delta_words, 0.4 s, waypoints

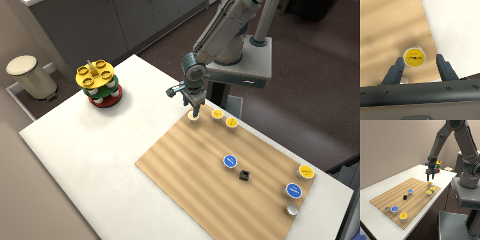R 25 651 477, -3 100 -1, -53 -1 85, 59. Base. Camera 743, -2 84 54, 100 3 0

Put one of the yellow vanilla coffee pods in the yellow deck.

R right 13 down 5 near 7 tipaway 1 tipright 1 open 3 B500500500
